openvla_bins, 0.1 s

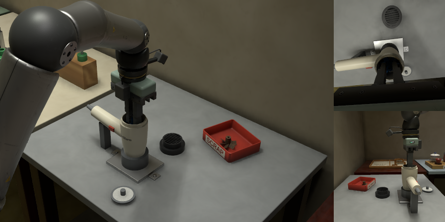R -82 20 1172, -2 84 54, 73 38 -57, 13. Camera 804, 2 -84 -55

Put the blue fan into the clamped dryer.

128 128 128 128 128 128 66
